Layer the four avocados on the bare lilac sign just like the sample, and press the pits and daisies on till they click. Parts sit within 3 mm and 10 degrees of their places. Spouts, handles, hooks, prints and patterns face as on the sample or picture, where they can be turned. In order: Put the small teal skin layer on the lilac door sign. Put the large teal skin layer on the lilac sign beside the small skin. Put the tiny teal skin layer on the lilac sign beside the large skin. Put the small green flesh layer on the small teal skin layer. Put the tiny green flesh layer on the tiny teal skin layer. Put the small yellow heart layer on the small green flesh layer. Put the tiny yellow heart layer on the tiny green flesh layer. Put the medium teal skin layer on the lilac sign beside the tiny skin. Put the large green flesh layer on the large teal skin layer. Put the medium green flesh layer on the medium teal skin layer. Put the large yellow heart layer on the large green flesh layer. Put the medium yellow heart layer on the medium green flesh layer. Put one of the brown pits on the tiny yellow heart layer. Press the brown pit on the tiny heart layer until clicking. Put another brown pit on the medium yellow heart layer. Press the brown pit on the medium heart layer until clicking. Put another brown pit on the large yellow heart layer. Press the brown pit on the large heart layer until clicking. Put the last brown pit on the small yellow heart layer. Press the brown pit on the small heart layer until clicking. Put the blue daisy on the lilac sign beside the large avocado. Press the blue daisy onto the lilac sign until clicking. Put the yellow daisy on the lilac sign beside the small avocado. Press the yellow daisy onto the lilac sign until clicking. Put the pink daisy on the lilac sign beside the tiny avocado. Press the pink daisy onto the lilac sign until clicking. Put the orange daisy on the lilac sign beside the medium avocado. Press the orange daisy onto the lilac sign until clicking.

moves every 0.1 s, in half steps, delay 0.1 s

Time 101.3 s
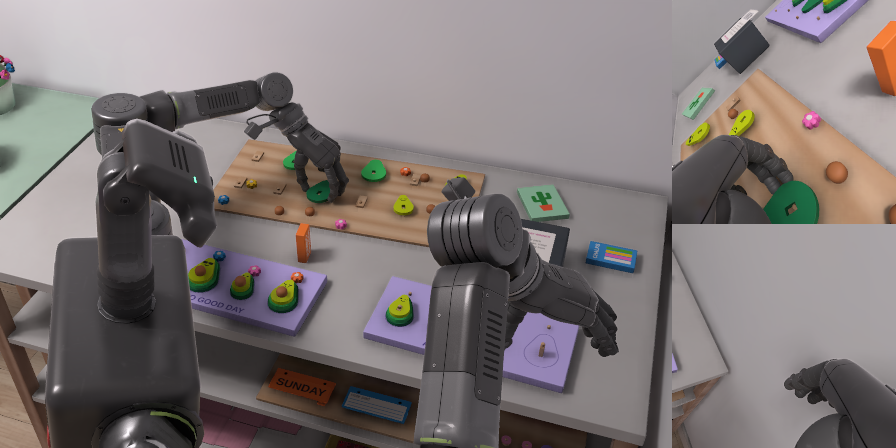C539 R549679410500600500598500521096t515488623i521606624m504606625r487607622l472604602e508672340 L479755587500600500412500548047t515483624i524421625m506422625r490460562l479461556e393698563

Lr500500497l500500498
hold
L499494498i499508499r500499498l500499498
L499480498
L499458498
L500430494r499499499l500499499
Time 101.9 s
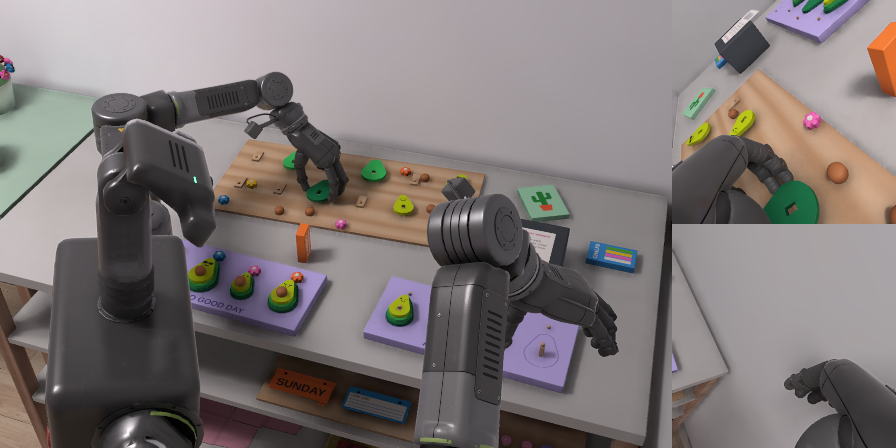C539 R549679410500600500598500521096t515488623i521606624m504606625r487607622l472604602e508672340 L479754587500600500412500547047t515483624i524421625m506422625r491460558l479460552e393698563

L507410488
L524410468500498500500
L545422446t500486498m500507499r500499499l500499499
L560450427
L568476418500498500500
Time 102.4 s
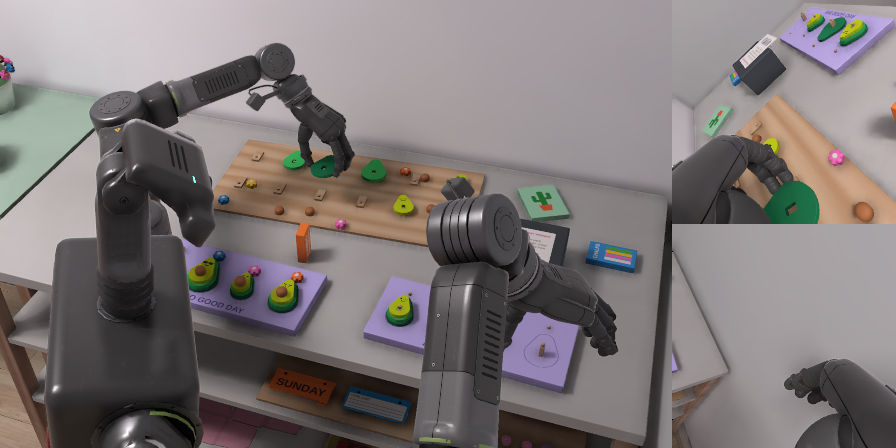C539 R549679410500600500598500521096t515488623i521606624m504606625r487607622l472604602e508672340 L484735581500600500412500547046t515483624i524421625m506422625r490459557l478459551e395698564

L573494413r500498499
L573496411500498500500
L575498410500498500500
L573496411500496500500
L573498411e566492506
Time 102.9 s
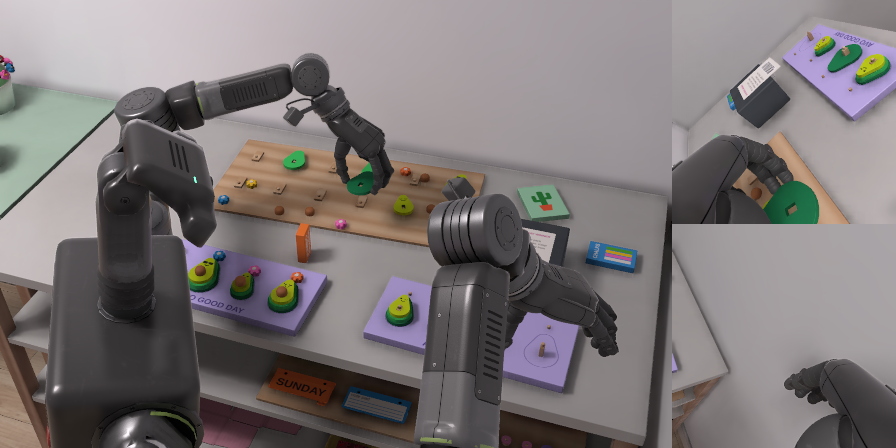C539 R549679410500600500598500520096t515488623i521606624m504606625r487607622l472604602e508672340 L502732560499600500411500545046t515483624i524421625m506422625r490457556l478458551e407698566

L573496411
L573496413501498498500
L571498413
L573498413499496498500
L573498413
